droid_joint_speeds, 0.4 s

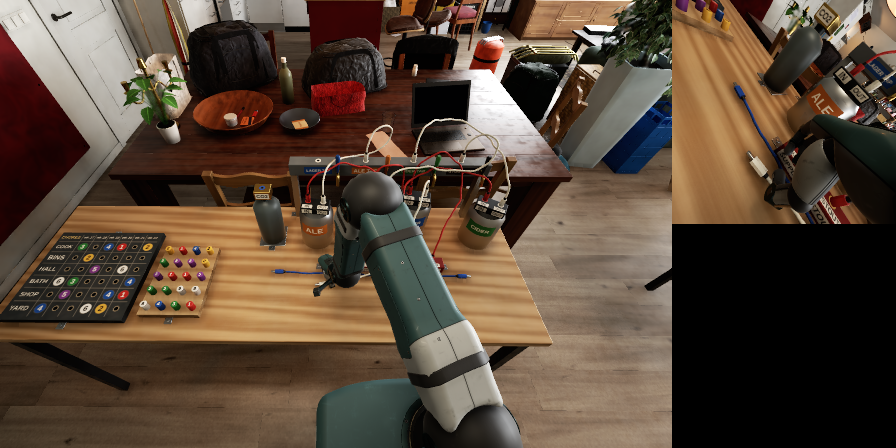R joints -20 63 110 -32 -1, 548 194 58, 5 0 -100, 93 36 4, 14, tips 17 26 106, 17 68 108, 6 44 74. Torso joints 801. Base. Camera 18 172 949, 65 -1 -76, -1 -100 0

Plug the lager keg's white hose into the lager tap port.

[-0.02, 0.20, -0.16, -0.03, -0.01, 0.84, 0.000, 0.000, 0.000, 0.000, 0.000, 0.000, 0.000, 0.000, 0.000, 0.000, 0.000, 0.000, 0.000]
